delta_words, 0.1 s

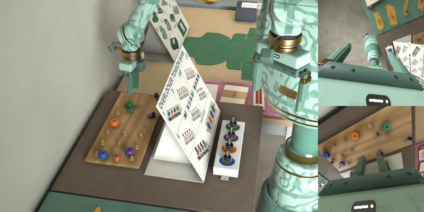R -96 933 1616, 1 100 1, 39 -1 92, 31. L 264 612 1025, 0 100 0, -66 0 75, 110. Base. Camera 1080, 0 53 85, 100 1 0

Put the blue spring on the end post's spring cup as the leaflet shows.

R right 16 down 20 away 62 cw 4 L right 0 B500500500
